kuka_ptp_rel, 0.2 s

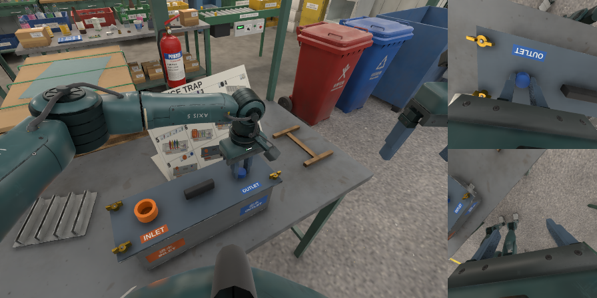R joints 98 72 -77 115 -79 107 46, 379 -328 317, 0 -1 -100, 0 -100 1, 96. L joints 85 5 -98 74 -93 81 100, 485 -31 130, 1 0 -100, -51 86 0, 28. Torso joints 490. Base. Camera 111 3 572, 72 2 -69, 3 -100 0

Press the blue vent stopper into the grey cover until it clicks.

R: PTP_REL {A1 -0.01, A2 0.07, A3 0.00, A4 0.14, A5 0.00, A6 -0.04, A7 0.05}
L: PTP_REL {A1 0.21, A2 0.11, A3 0.14, A4 0.29, A5 0.10, A6 0.19, A7 0.14}
L: GRIP(17.6)
